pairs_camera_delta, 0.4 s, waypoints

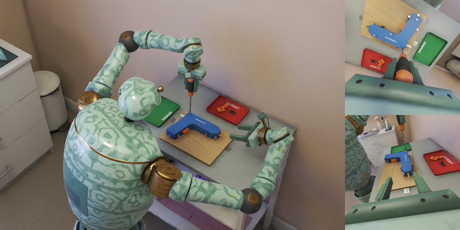R 266 70 1910, -73 -9 68, 60 -56 57, 56. L 81 -118 1984, 0 72 70, -90 -30 31, 31. Base. Camera 1514, 0 -71 -70

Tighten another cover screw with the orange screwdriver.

R: position x=+0 y=+0 z=+0 | L: position x=-4 y=+2 z=+2 rotation rx=-0.1 ry=-38.0 rz=-36.8 grip=-31 | base forward=+0 left=+0 turn_left=+0.0
